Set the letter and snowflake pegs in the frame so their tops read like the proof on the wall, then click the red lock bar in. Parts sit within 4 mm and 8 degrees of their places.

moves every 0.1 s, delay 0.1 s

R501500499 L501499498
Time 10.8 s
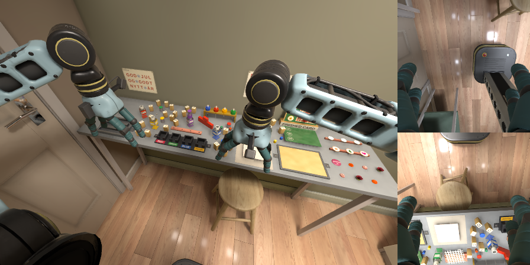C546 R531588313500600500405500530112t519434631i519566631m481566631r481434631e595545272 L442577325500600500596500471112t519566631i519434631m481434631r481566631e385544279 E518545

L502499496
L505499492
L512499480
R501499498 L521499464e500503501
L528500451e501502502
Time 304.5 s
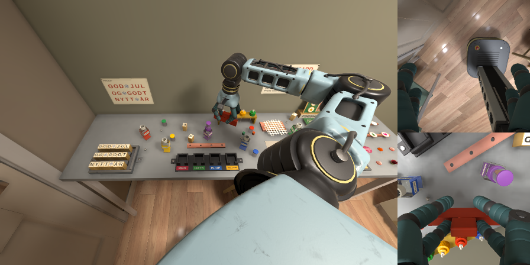C551 R527612366500600500411499545023t519480631i519519631m481523632r481477632e589556321 L414574223500600500569500572112t519566631i519434631m481434631r481566631e402539150 E454550

R437437471500459499500m500489497r500511497
R429447468500453499500m500488497
R425461467500451499500r500512497
R424477467499450500500m500487496r500512496
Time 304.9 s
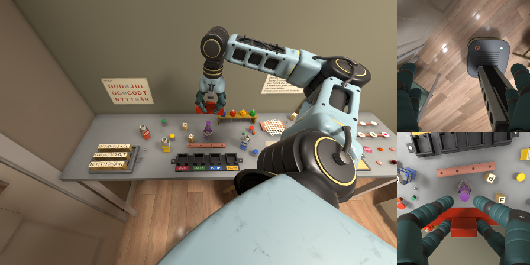C551 R508593358500600501400500503023t519480631i519519631m481523632r481477632e580551329 L414574223500600500569500572112t519566631i519434631m481434631r481566631e402539150 E454550

R423492468499450500500r500513496e439474528
R423509469499450501500m500486496
R422524471500450501500r500514496
R422541472500450501500m500485495r500514495
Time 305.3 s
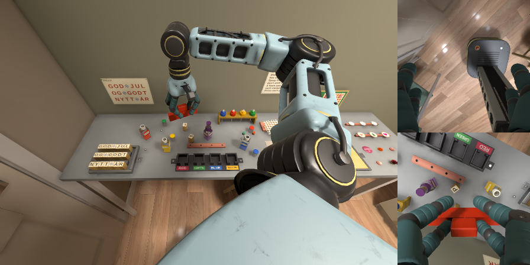C551 R484591349501600500413501451023t519480631i519519631m481523632r481477632e562543339 L415574223500600500569500572112t519566631i519434631m481434631r481566631e402539150 E454550

R421554473500450501500r500515495
R421563473500450501500m500484495e419514505
R420567473500450502500r500516495e415519497
R422566474500451502500m500483495
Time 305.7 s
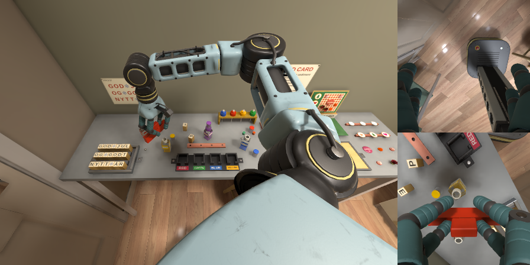C551 R459607341502600500450501413023t519480631i519519631m481523632r481477632e538543343 L415574223500600500569500572112t519566631i519434631m481434631r481566631e402539150 E454550

R427562476500454502500m500483494
R444548481500465502500m500482494r500517494
R462533487501476502500
R480518493501487502500m500481494r500518494
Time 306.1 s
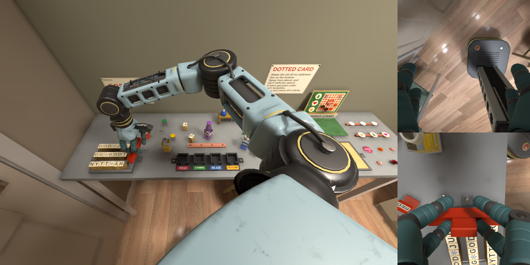C551 R438625334501600499494499400023t519480631i519519631m481523632r481477632e514551339 L415574223500600500569500572112t519566631i519434631m481434631r481566631e403539150 E454550

Rm500481493
R498503498m500480493r500519493
hold
Rm500479493r500520493
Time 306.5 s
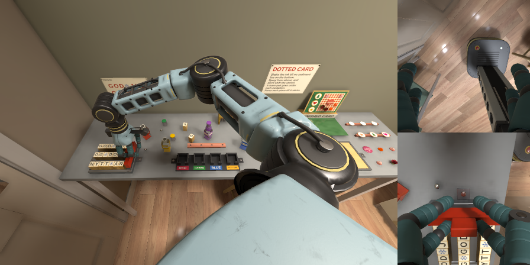C551 R434629333500600500502500400023t519480631i519519631m481523632r481477632e508554337 L415574223500600500569500572112t519566631i519434631m481434631r481566631e402539150 E454550

Rm500479492
hold
Rm500478492r500521492
R502499501
Rm500477492r500522492
Rm500477491
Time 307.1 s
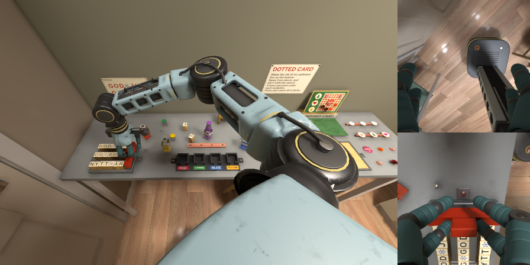C551 R434629333500600500502500400023t519480631i519519631m481522632r481478632e508554337 L415574223500600500569500572112t519566631i519434631m481434631r481566631e403539150 E454550

Rr500523491
Rm500476491
Rr500524491
Rm500475491
R501500499m500475490
R500501499501500500500r500525490
R498502499502500500500m500474490
R496503499503500500500r500526490
R495502500503500500500m500473489
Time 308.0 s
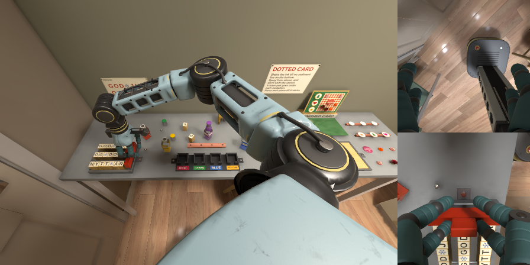C551 R434629333500600501502501400023t519480631i519519631m481522632r481478632e508554336 L415574223500600500569500572112t519566631i519434631m481434631r481566631e402539150 E454550

R496501500r500526489
R497501500r500527489
R499502499m500472489
R500502499m500472488
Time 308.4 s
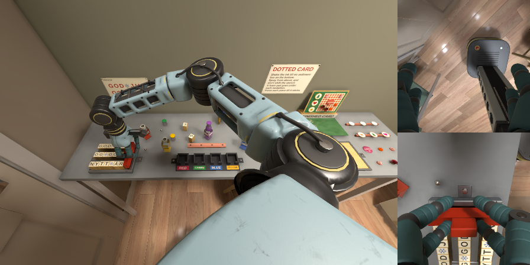C551 R432630333500600504502504400023t519480631i519519631m481522632r481478632e506554335 L415574223500600500569500572112t519566631i519434631m481434631r481566631e403539150 E454550

R501501499r500528488
R501501499m500471488
R501501499499500501500r500529488
R501502500498500501500m500471487
